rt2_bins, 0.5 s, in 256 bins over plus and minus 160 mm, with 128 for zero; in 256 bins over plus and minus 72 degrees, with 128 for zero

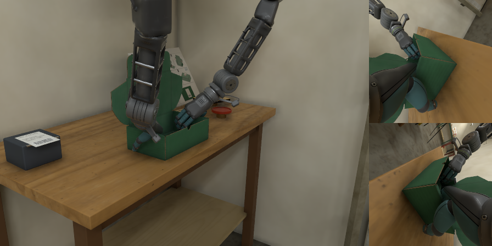R 18 -123 30, 59 -7 -81, 5 100 -5, 42, tips 13 18 124, 20 76 125, 4 75 125, -12 74 122. L 25 118 25, 60 0 -80, 0 100 0, 39, tips 12 -22 124, 21 -76 125, 3 -75 126, -13 -75 122. Base. Camera -665 870 419, 55 -78 -30, -82 -57 1

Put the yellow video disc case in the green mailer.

0 116 123 169 127 156 126 0 129 116 128 129 141 127 128 143 128 128 147 127 115 127 160 130 149 131 134 128 125 128 128 130 128 129 129 128 128 128 128 128 128 128
